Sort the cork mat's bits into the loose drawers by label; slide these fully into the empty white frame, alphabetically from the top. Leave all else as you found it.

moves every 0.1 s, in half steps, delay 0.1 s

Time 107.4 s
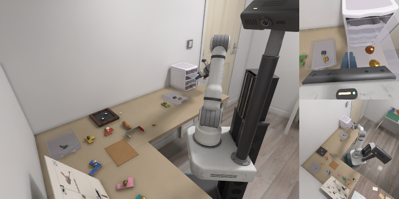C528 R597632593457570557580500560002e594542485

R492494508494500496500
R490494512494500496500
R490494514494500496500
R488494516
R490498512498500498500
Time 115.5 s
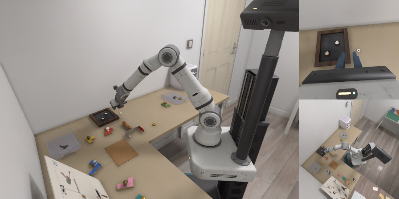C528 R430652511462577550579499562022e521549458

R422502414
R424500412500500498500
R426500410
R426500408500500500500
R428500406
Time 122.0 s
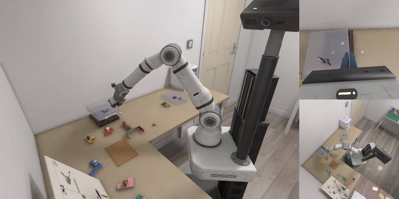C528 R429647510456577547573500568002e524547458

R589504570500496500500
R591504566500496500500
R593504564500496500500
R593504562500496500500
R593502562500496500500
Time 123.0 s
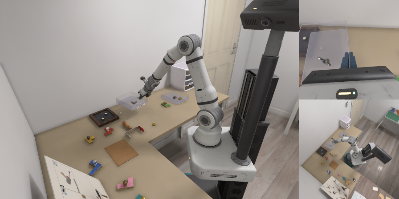C528 R476649542452577543567501574002e549538469

R601498550500496500500
R603498548500496498500
R603498544
R603498542500498500500
R603496540500498500500
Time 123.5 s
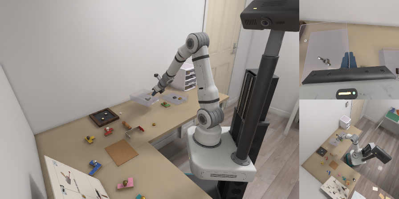C528 R500649553451577541565500576002e560536472

R605496540500498500500
R605496538500498500500
R607496534
R607496532
R607496532500500500500
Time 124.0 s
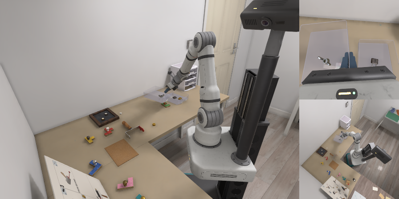C528 R529648564450577540563500578002e570536475

R607496532
R609498530
R609498528
R609498528
R609498528500502500500
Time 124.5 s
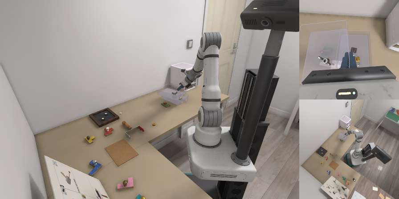C528 R557647571450577540563500578002e580538480

R609498526
R609500526502504500500
R609500528502504500500
R609500530502506502500
R609500532500508502500
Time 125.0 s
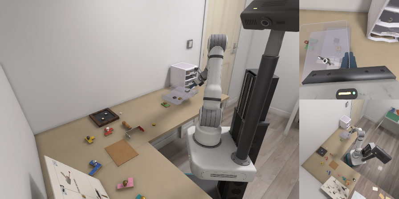C528 R585647578450576542564500577002e591541485

R607502536500508500500
R605504540500510500500
R603504546502512500500
R603506550502512502500
R599506556500514502500
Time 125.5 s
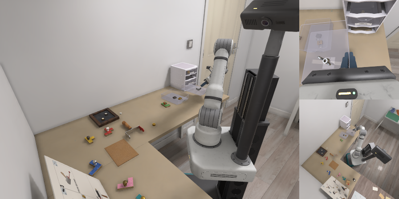C528 R612648588453576546570500571002e603548493

R595508560500516500500
R587508560502516500500
R573512556502514500500
R547520553502510502500
R517526548502508502500
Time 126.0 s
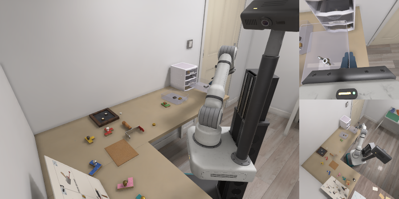C528 R634650602459575552578501562002e615560502

R495526540
R485522528504502500500
R488514516
hold
R500498500
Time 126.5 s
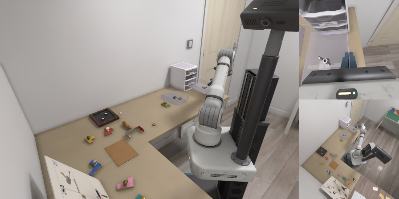C528 R633656610460574554580500560002e616566508

hold
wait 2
R498514502494500498500
R494528504490500494500
R492536506488500492500
R492536504488500492500
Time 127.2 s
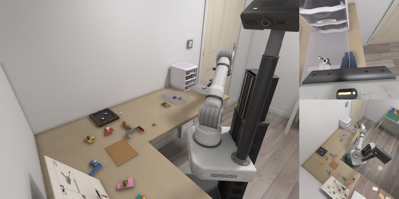C528 R633658610461576552580500560002e616568509

R496534504488500492500
R494532506488500492500
R490520510
R488506514
R490498514
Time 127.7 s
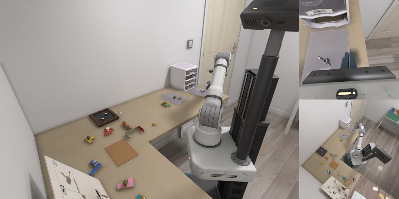C528 R631666612466583544580500560002e614572514

R490500512
R492500510
R494498508
R496494504
R498492502
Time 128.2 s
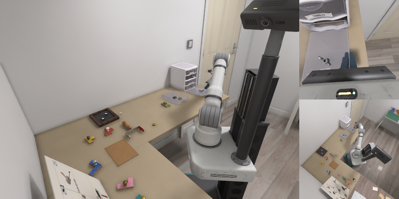C528 R628666615466583545580500560002e613573515

R498494502
R498498502502500502500
R496502504504500504500
R496504506504500504500
R494506510504500504500
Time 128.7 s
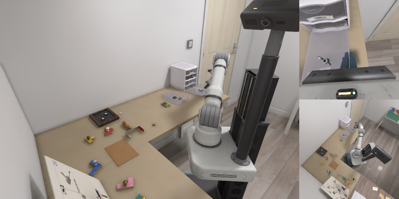C528 R628666616465582546580500560002e613573515

R490506514506500504500
R488506516506500504500
R486506516504500504500
hold
hold
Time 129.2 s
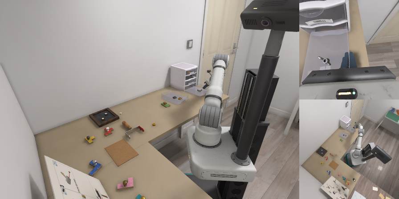C528 R625668619463579549580500560002e613575517

R500498500
hold
hold
R492502512502500502500
R484504524504498502500
R475506535504498502500
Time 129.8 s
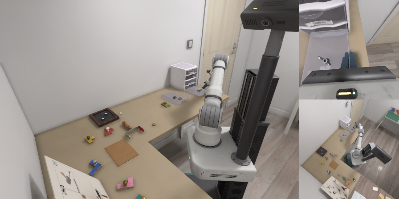C528 R624668621462578550580501560002e613576518

R471502537504500502500
R467502541
R467500541
R467500541
R471500535500500500517
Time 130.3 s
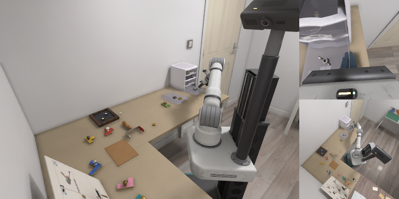C528 R617669630461577551580500560002e609582523

R482500522
R492500508
hold
R502496498
R512484486
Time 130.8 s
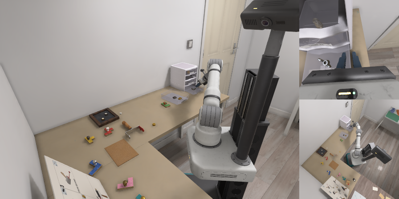C528 R613669635461577551580500561019e607585525

R525468471502500502500
R535450455504500504500
R541444445504498504500
R545452431504498504500
R542472423506500504500
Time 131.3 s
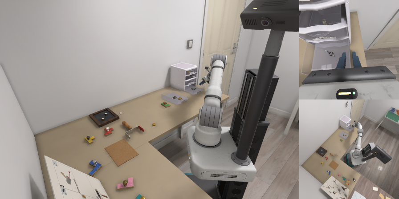C528 R621659625459574553579500561019e610576519

R532512427
R517544442504500502500
R496558480
R476546518
R463526541
